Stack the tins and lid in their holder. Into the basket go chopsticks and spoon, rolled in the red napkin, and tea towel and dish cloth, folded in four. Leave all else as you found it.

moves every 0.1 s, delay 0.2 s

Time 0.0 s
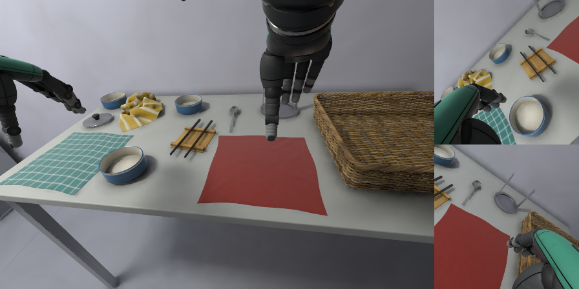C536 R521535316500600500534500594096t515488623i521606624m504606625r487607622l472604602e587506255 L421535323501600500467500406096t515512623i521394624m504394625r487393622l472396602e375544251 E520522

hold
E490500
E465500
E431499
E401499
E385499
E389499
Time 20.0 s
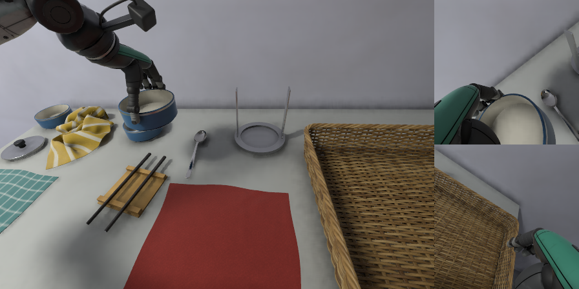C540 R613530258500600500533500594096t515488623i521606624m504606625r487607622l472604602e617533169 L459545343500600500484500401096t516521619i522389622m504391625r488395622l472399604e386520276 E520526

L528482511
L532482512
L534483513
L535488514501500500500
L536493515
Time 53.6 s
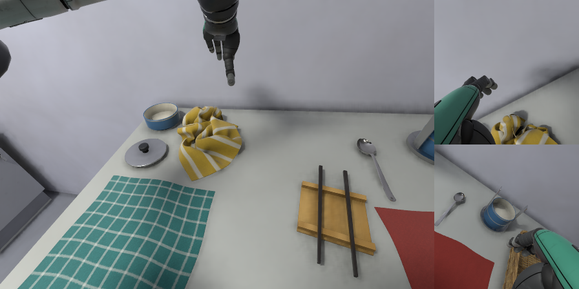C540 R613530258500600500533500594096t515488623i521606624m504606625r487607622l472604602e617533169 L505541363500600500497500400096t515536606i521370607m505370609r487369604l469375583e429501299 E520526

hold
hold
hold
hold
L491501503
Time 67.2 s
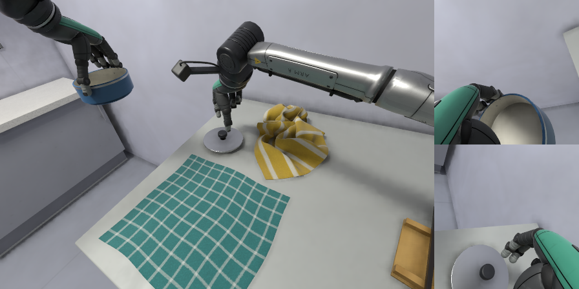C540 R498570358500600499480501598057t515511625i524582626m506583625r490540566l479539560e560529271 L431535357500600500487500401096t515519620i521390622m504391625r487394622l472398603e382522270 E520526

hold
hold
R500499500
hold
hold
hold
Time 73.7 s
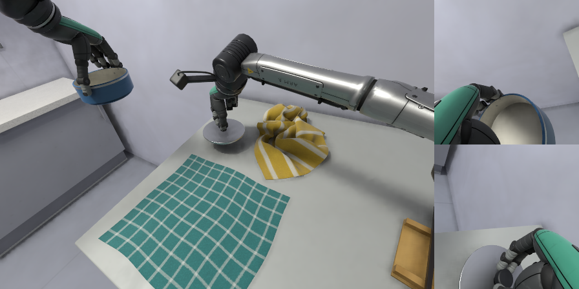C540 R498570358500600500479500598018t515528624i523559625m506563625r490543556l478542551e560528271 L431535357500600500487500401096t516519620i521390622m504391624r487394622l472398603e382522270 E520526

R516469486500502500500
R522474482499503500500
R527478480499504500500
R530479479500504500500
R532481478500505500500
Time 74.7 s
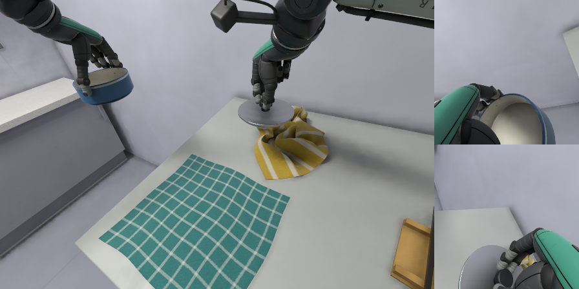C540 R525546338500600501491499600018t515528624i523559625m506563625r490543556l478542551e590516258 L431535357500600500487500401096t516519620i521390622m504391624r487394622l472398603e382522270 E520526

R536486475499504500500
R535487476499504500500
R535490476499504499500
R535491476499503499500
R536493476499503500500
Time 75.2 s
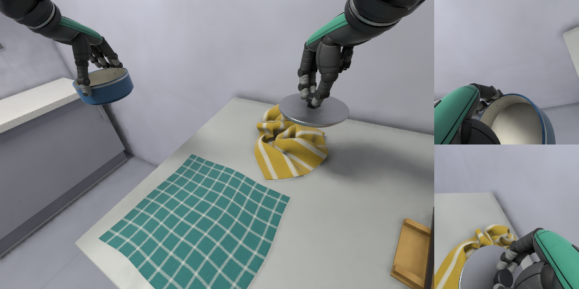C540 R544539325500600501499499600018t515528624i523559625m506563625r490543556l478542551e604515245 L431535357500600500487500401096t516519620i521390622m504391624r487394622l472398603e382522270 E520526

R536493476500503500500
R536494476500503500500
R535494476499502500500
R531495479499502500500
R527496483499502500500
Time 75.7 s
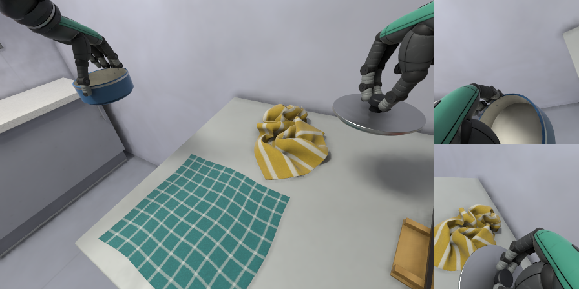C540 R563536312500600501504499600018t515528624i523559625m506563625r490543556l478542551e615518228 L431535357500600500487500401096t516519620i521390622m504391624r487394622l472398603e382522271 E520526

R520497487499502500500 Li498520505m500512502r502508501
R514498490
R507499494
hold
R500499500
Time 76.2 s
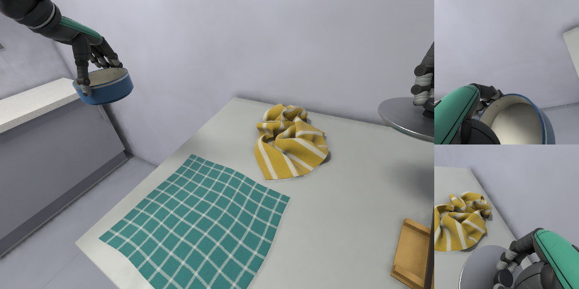C540 R572535306500600500507500600018t515528624i523559625m506563625r490543556l478542551e619520220 L431535357500600500487500401096t516519620i521390622m504391625r487394622l472398603e382522271 E520526

hold
hold
hold
B500498499
B500492495
B500484490
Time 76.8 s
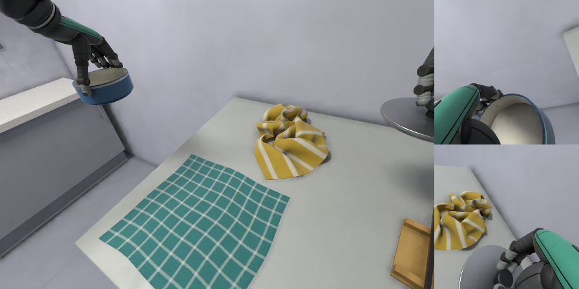C540 R573535306500600500507500600018t515528624i523559625m506563625r490543556l478542551e619520220 L431535357500600500487500401096t516519620i521390622m504391625r487394622l472398603e382522270 E520526

B500475484
B500466478
B500458472
B500452468
B499446464
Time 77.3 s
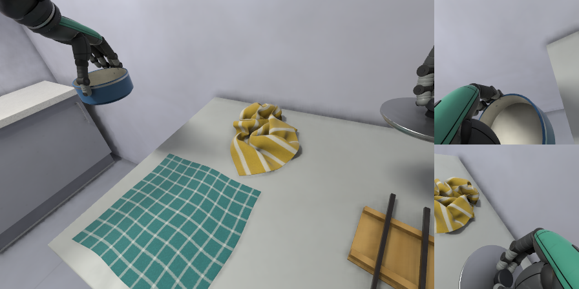C540 R573535306500600500507500600018t515528624i523559625m506563625r490543556l478542551e619520220 L431535357500600500487500401096t516519620i521390622m504391625r487394622l472398603e383522270 E520526

Rt503519495 B499441460
B499436457
B499433456
B498432455
B498432454
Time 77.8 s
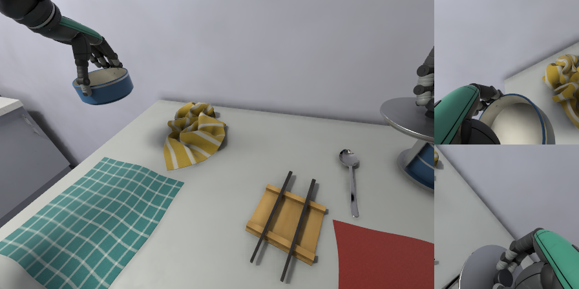C540 R573535306500600500507500600018t515528624i523559625m506563625r490543556l478542551e619520220 L431535357500600500487500401096t516519620i521390622m504391625r487394622l472398603e382522270 E520526

B499432454
B499433455
B499436457
B499440460
B499446464
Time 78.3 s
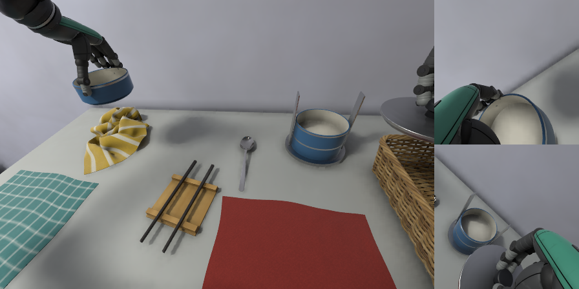C540 R572535306500600500507500600018t515528624i523559625m506563625r490543556l478542551e618520220 L431535357500600500487500401096t516519620i521390622m504391625r487394622l472398603e382522270 E520526

B499452468
B500459473
B500466478
Lt496485503m502511502r502507502 B500475483
B500483488
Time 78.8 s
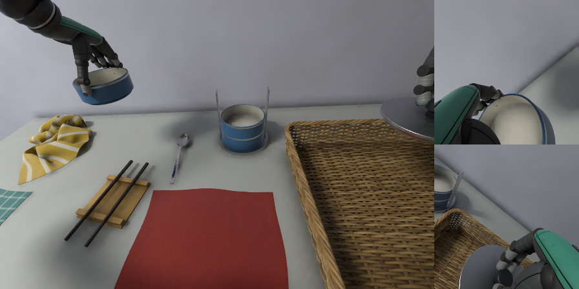C540 R572535306500600500507500600018t515528624i523559625m506563625r490543556l478542551e618520220 L431535357500600500487500401096t516519620i521390622m504391625r487394622l472398603e382522271 E520526

hold
hold
R497499501500500499500
hold
hold
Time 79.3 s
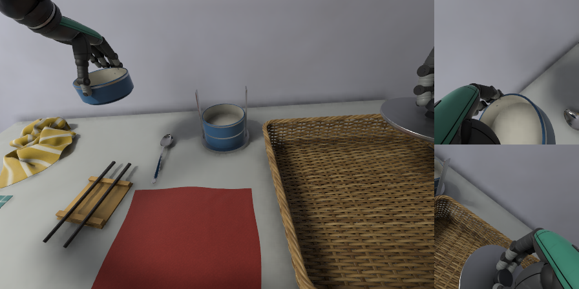C540 R573535306500600500507500600018t515528624i523559625m506563625r490543556l478542551e619520220 L431535357500600500487500401096t516519620i521390622m505391625r487394622l472398603e383522270 E520526

hold
R500499499
hold
hold
Rt501519494
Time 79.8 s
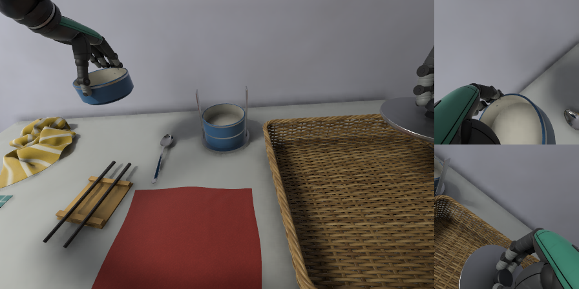C540 R573535306500600500507500600018t515528624i523559625m506563625r490543556l478542551e619520220 L431535357500600500487500401096t516519620i521390622m505391625r487394622l472398603e382522270 E520526

hold
L508498501500499500500
L517498502
L527498504500498500500
L535497505500497500500
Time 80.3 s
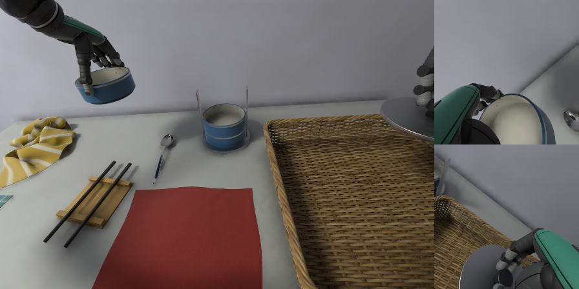C540 R573535306500600500507500600018t515528624i523559625m506563625r490543556l478542551e619520220 L435535358500600500488500401096t516519620i521390622m505391625r487394622l472398603e384520272 E520526

L541496506500496500500
L544497506501496500500
L544498506501496500500
L544498506
L544499505e528483518
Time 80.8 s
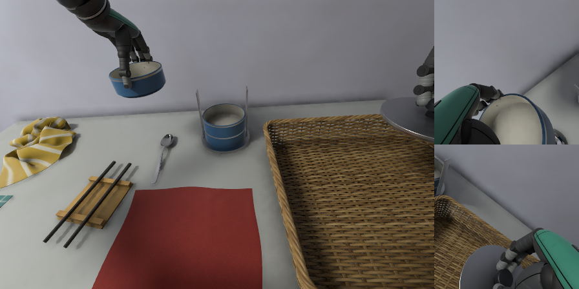C540 R573535306500600500507500600018t515528624i523559625m506563625r490543556l478542551e619520220 L456534361500600500495500400096t516519620i521390622m505391625r487394622l472398603e394507280 E520526

L544500505e529486518
L540501505e527488515
L534501504e524490512
L526502502
L519500501
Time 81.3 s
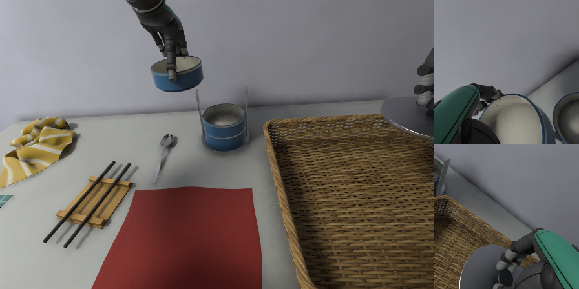C540 R573535306500600500507500600018t515528624i523559625m506563625r490543556l478542551e619520220 L478535364500600500496500400096t516519620i521390622m505391625r487394622l472398603e408499289 E520526

L510499500
L503499500
hold
hold
L505500499500499500500
L512501499
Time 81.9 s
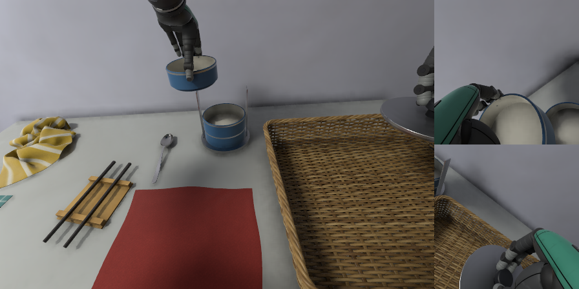C540 R573535306500600500507500600018t515528624i523559625m506563625r490543556l478542551e619520220 L483535364500600500496500400096t516519620i521390622m505391625r487394622l472398603e413498290 E520526

L520502498
L525502498i497521505m500511501r503507501
L527503498
L526503498
L520502499
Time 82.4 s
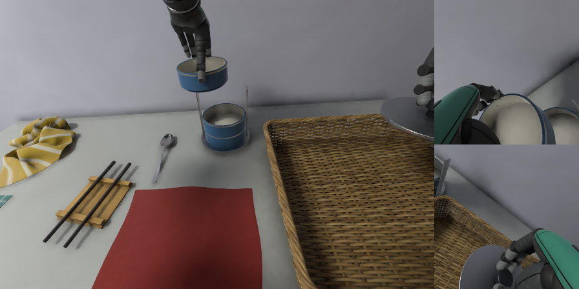C540 R573535306500600500507500600018t515528624i523559625m506563625r490543556l478542551e619520220 L492536364500600500497500400096t516519620i521390622m504391625r487394622l472398603e421496293 E520526

L513500499
L506500499
hold
hold
L499503500
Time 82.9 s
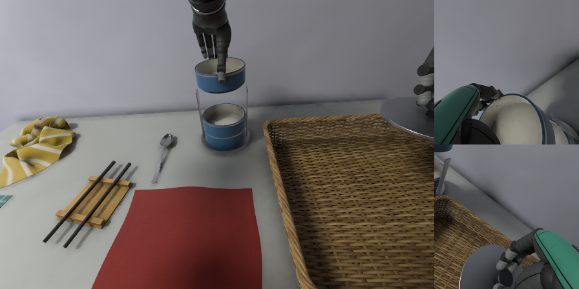C540 R573535306500600500507500600018t515528624i523559625m506563625r490543556l478542551e619520220 L500537363500600500497500400096t516519620i521390622m504391625r487394622l472398603e426495294 E520526

L499508500
L500513499
L500516499
L500518500500500501500
L499519500e498508504
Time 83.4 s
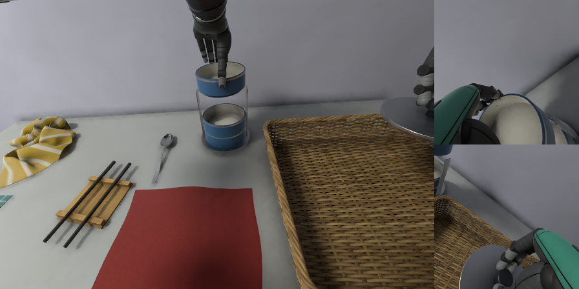C540 R573535306500600500507500600018t515528624i523559625m506563625r490543556l478542551e619520220 L500542363500600500496500400096t516519620i521390622m504391625r487394622l472398603e425496295 E520526

L500519499
L500519499
L500517500
L500514499
L499510499
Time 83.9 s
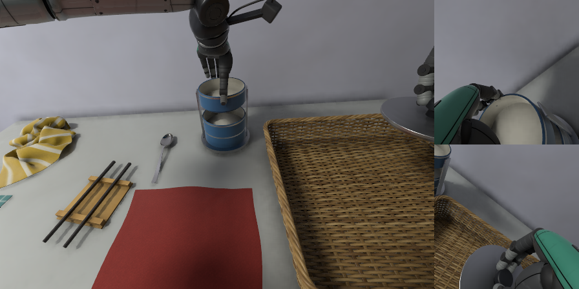C540 R573535306500600500507500600018t515528624i523559625m506563625r490543556l478542551e619520220 L500552363499600500497500400096t516519620i521390622m504391625r487394622l472398603e425499297 E520526

L499507500
hold
hold
L501499499
hold
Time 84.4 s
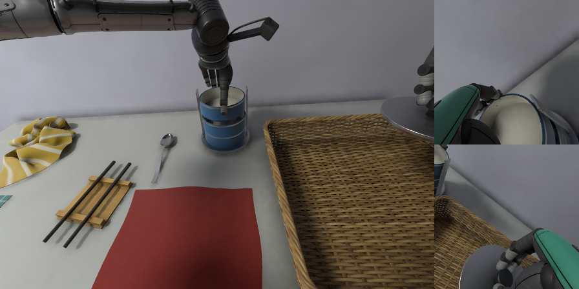C540 R573535306500600500507500600018t515528624i523559625m506563625r490543556l478542551e619520220 L500557364499600500497500400096t516519620i521390622m504391625r487394622l472398603e424500297 E520526

hold
hold
hold
L500498499
hold
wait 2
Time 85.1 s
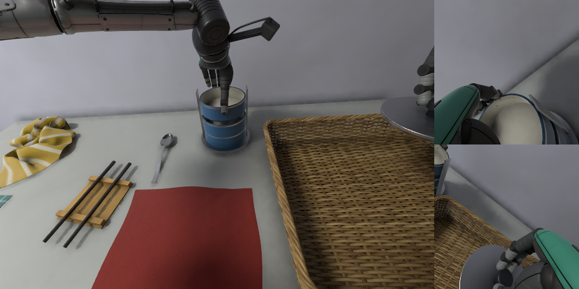C540 R572535306500600500507500600018t515528624i523559625m506563625r490543556l478542551e619520220 L500557363499600500497500400096t516519620i521390622m504391625r487394622l472398603e424500297 E520526

L500501500
L499502500i498521505r502507502
L499504500
L500505500
L500506499
L500506499
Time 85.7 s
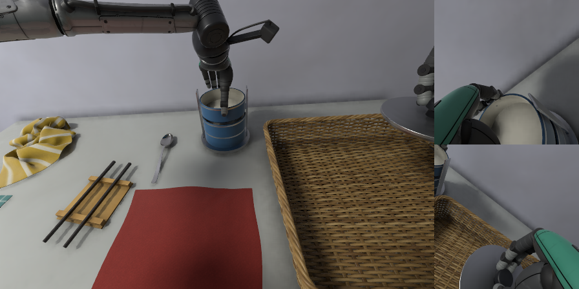C540 R573535306500600500507500600018t515528624i523559625m506563625r490543556l478542551e619520220 L500559364499600500497500400096t516519620i521391622m504391625r487394622l472398603e424501298 E520526

L499505500
hold
L500500500
hold
hold
L500501499
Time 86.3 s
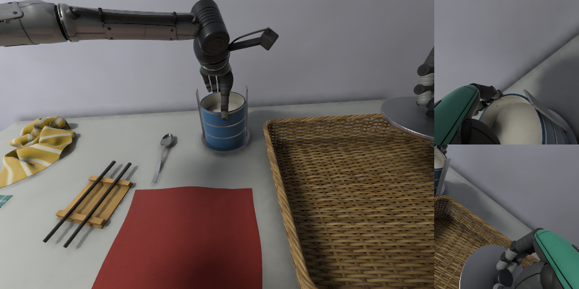C540 R573535306500600500507500600018t515528624i523559625m506563625r490543556l478542551e619520220 L500561364499600500497500400096t515519620i521391622m504391625r487394622l472398603e425501298 E520526

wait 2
Rt503519494i499492497 L500502500t498488503i498515504m501508501r501505501
L500501500t499496501i499505502m500503501r500502500
Lt500501500i500499500m500499500r500499500
Lt500501499i500499499m500499499r500499499l500498499
Lt500501499i500500499m500498499r501498499l500497498
Lt500501498i500499499m500498498r501497499l500497498
Lt500504497i500494496m500493495r501492496l500493495
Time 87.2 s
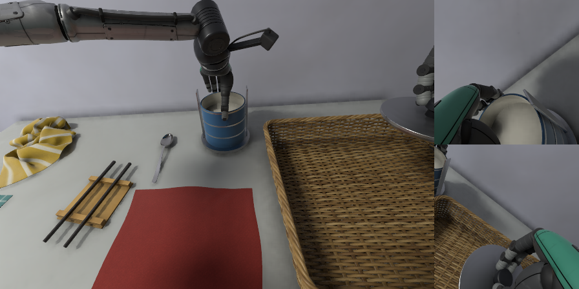C540 R573535306500600500507500600018t516529624i524559625m506563625r490543556l478542551e619520220 L500561364499600500497500400096t516522618i522388621m504389624r487393622l472397603e425501298 E520526

Lt504510493i500489493m500491493r500489493l500490493
Lt497513490i499489491m500484488r500482487l499487489
Lt499509492i499488490m500489491r500489491l498487488
Li500492493m500491492r500494494l498490490
Lt500501498r500495495l499494493
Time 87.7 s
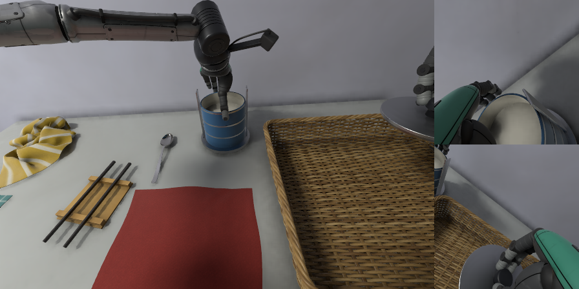C540 R573535306500600500507500600018t516529624i524559625m506563625r490543556l478542551e619520220 L500561364499600500497500400096t516534609i521377613m504376614r488376611l471384593e425502298 E520526

hold
L499498499l500499498
hold
L500498500
hold
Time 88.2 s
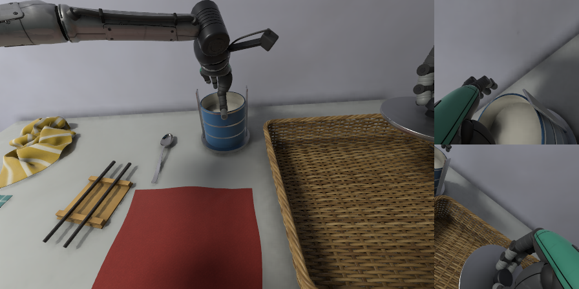C540 R572535306500600500507500600018t516529624i524559625m506563625r490543556l478542551e619520220 L500561363499600500497500400096t515536606i521370607m504370608r487370605l470377586e424501298 E520526

hold
hold
R498499503 L500488499
R495500507500499500500 L500476499
R491500512500498500500 L500465500500500499500
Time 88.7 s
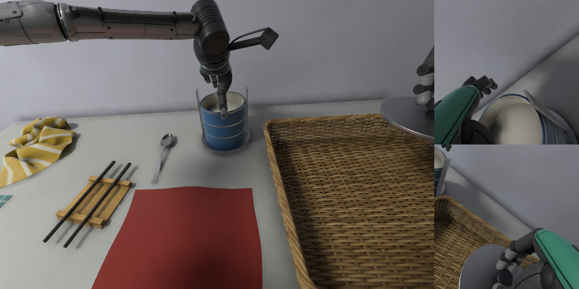C540 R572535306500600500507500600018t516529624i524559625m506563625r490543556l478542551e619520220 L500559363499600500497500400096t515536606i521370607m504370608r487370605l470377586e424501298 E520526

R488500516500498500500 L499461500500501499500
R484500521501497500500 L492465499500503500500e492495494
R480500526501496500500 L484474498500505500500
R475499532500495500500t501519494 L471482498500507500500
R471499536500495500500 L460487497500509500500
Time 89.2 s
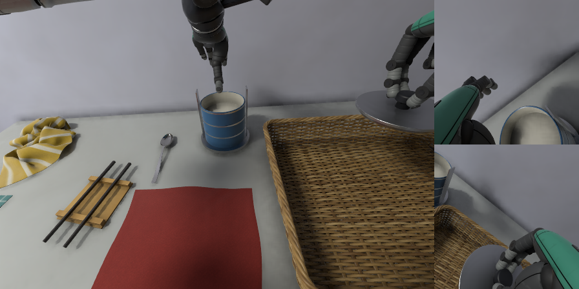C540 R565535316500600500502500600018t516529624i524559625m506563625r490543556l478542551e614518231 L497542363500600500493500400096t515536606i521370607m504370608r487370605l470377586e421497294 E520526

R469499535501495500500 L455492496499511500500
R471500532501495500500 L455495495499512500500
R475500527501496500500 L458499494500513500500
R477500522501497500500 L461503493500515500500
R478500520501498500500 L462504493499516500500
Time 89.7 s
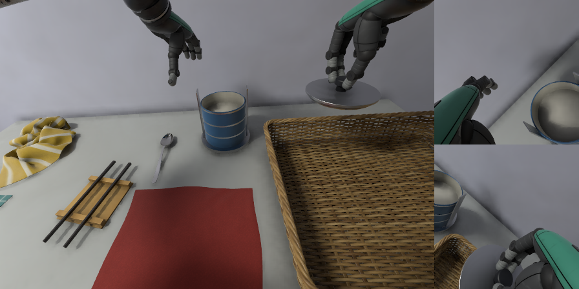C540 R551535334500600500493500600018t515529624i524559625m506564625r490543556l478542551e602516248 L475538361500600500472500404096t515536606i521370607m504370608r488370605l470377586e401504286 E520526

R478500520501498500500 L462505492499516500500
R479500520501498500500 L462505492500515500500
R479500519500498500500 L463505492500516500500
R480500518500498500500 L463506492499516501500
R480500517501497500500 L463507491499516501500
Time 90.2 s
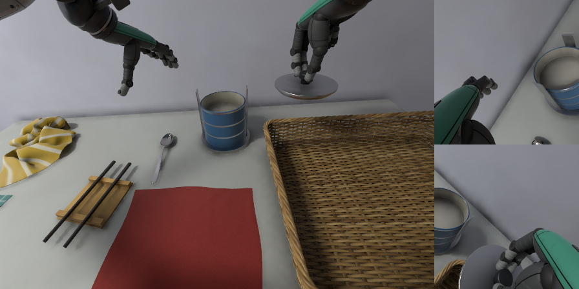C540 R539535345500600500489500599018t515529624i524559625m506564625r490543556l478542551e590515257 L455540357501600501445501416096t515536606i521370607m504370608r488370605l470377586e387517276 E520526

R480500517 L463508491499516500500
R480500516501498500500 L463509491499516500500
R481500515500498500500 L463510491500516500500
R482500514500498500500 L465510491500516501500
R484500512501498500500 L469510492499514501500
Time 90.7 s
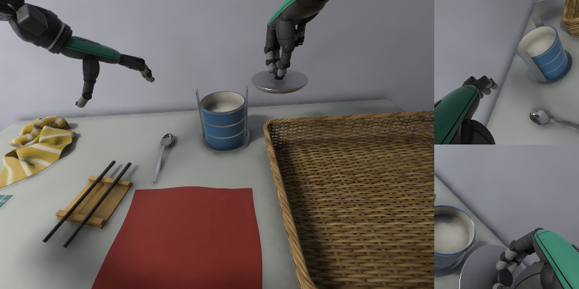C540 R528536354500600499484501599018t515529624i524559625m506564625r490543556l478542551e578514264 L435545352501600500423501436096t515536606i521370607m504370608r488370605l470377586e381527269 E520526

R487500509501498500500 L474509493499512500500
R491500506 L480507494500509500500
R494499504 L486504495500506500500
R497499502 L493502497
R499499500 L498500499
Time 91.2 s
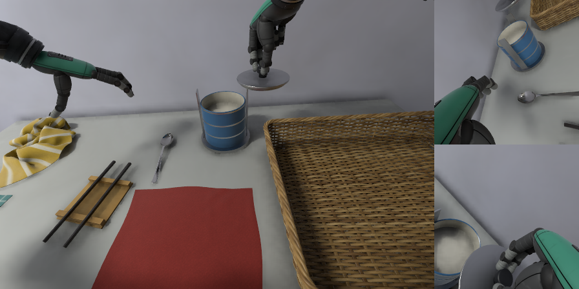C540 R522536359500600500482500598018t515529624i524559625m506564625r490543556l478542551e569514267 L422549349501600500412501453096t515536606i521370607m504370608r488370605l470377586e379531265 E520526

L500499500500500501500
hold
R499499500
R493499501500499500500
R486500502
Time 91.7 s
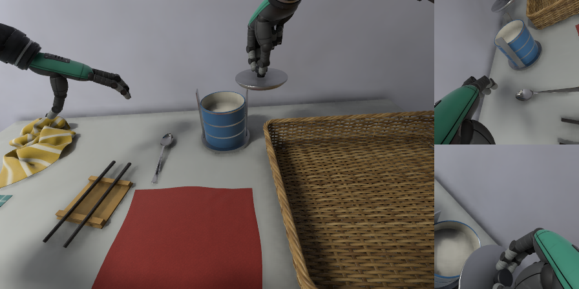C540 R522536359500600500482500598018t515529624i524559625m506564625r490543556l478542551e569514267 L421550349500600500412500453096t515536606i521370607m504370608r488370605l470377586e379531266 E520526

R479501503e483495502
R474501505e477490500
R471501505e471488501
R470500505501499500500e469493502
R472501505e470500502
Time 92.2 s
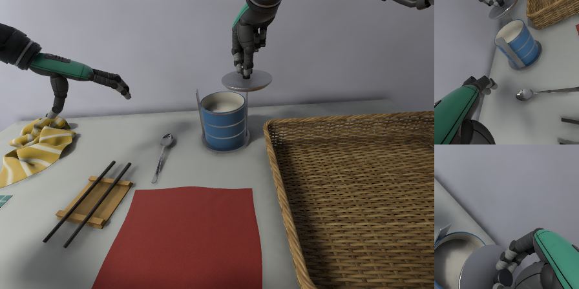C540 R510537362500600500481500598018t515529624i524559625m506564625r490543556l478542551e558511268 L421550349500600500412500453096t515536606i521370607m504370608r488370605l470377586e379531266 E520526

R477501505e471501502
R483501504
R488498502
R493500500
hold
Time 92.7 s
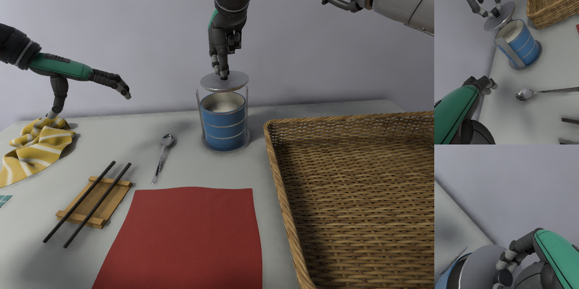C540 R499538364500600500480500598018t515529624i524559625m506564625r490543556l478542551e544511268 L421550349500600500412500453096t515536606i521370607m504370608r488370605l470377586e379531265 E520526

hold
hold
hold
R500501499
R500505499
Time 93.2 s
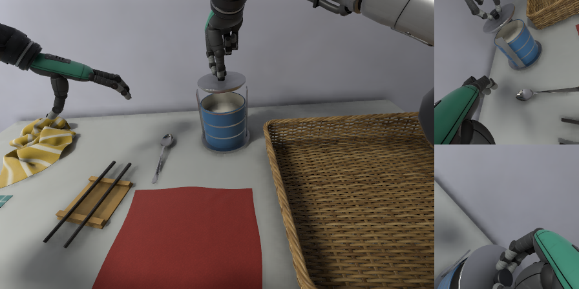C540 R498538364500600500480500598018t515529624i524559625m506564625r490543556l478542551e544511268 L421550349500600500412500453096t515536606i521370607m504370608r488370605l470377586e379531266 E520526

R501509500
R501511500
R500512500
R500512500
R500511500
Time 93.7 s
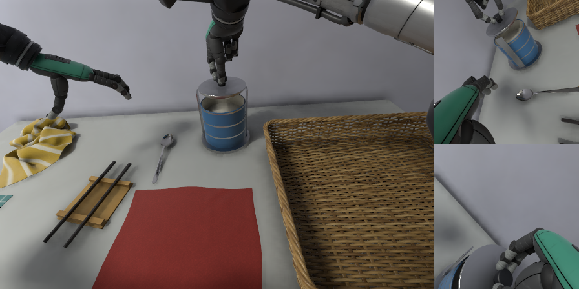C540 R499543364500600500480500598018t515529624i524559625m506564625r490543556l478542551e547513269 L421550349500600500412500453096t515536606i521370607m504370608r488370605l470377586e379531266 E520526

R500509500
R500507500
R500505499
hold
hold
